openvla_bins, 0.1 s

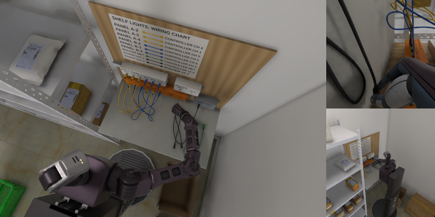R 98 -10 1168, 17 -42 89, -95 -31 4, 2, tips 12 29 105, 13 49 106, 6 37 57, -8 35 50, -18 34 46. Base. Camera 1977, 1 -33 -94

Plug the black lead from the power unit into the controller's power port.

126 128 115 127 129 128 0 128 128 128 128 128 128 128 128 128 128 128 128 128 128 128 128 128 128
